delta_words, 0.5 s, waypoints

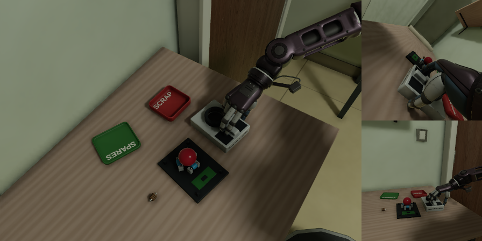R 112 633 431, -27 94 -19, -67 -32 -67, 69, tips 12 -2 105, 19 80 106, 5 80 105, -8 34 56, -18 33 50. Base. Camera 664, -4 82 57, 100 4 0

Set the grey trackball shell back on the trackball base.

R right 0 close 29t501529498i500486500m500483498r500500497l500500499 B500500500
